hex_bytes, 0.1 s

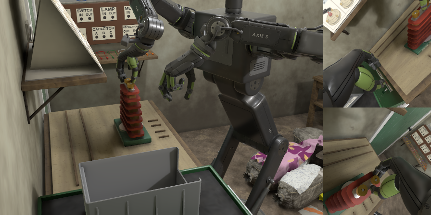R -124 413 1215, -1 100 1, -74 -1 67, 28, tips 15 27 124, 24 70 126, 6 69 125, -10 43 56, -22 42 51. L 44 377 961, 0 100 0, 100 0 4, 35, tips 15 -22 125, 24 -72 125, 6 -72 125, -10 -40 66, -21 -39 60. Base. Camera 630, 0 40 92, 100 1 0

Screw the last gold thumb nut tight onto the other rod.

8008068058057F759CAE48008008008008008008008008008017FF8168057FC80F800800800800800800A38800800800800800800800800800800800800800800800800800800
